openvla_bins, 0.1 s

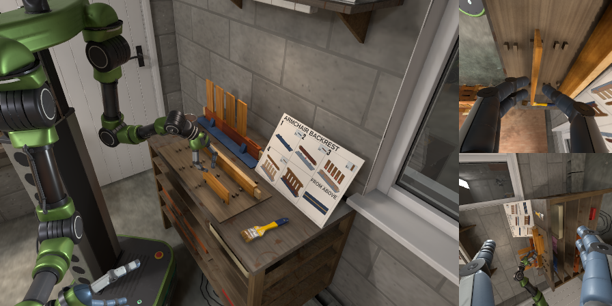R -245 321 722, 75 -4 66, -32 85 42, 126, tips 0 -75 146, 12 74 147, -12 74 147. L -89 59 1270, 31 92 23, 82 -38 42, 21, tips 0 19 146, 12 -18 147, -12 -19 146. Base. Camera 901, 0 -81 -59

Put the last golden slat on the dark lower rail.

128 128 128 128 128 128 255 128 128 128 128 128 128 128 128 128 128 128 128 128 128 128 41 128 128 128 128 128 128 128 128 128 128 128 128
